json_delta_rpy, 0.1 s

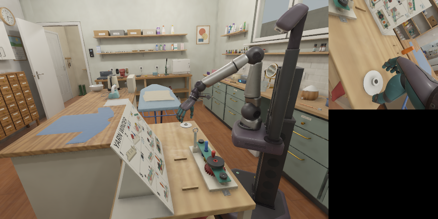R 444 172 52, 12 -7 -99, 46 89 -1, 80, tips 15 -1 124, 21 94 126, 4 94 126, -13 95 121, -28 95 107. Base. Camera 132 1104 469, 43 -84 -33, -90 -44 -4

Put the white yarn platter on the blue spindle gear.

{"arm": {"position": {"x": -0.1, "y": 0.0, "z": -1.9}, "grip": 0.60}}
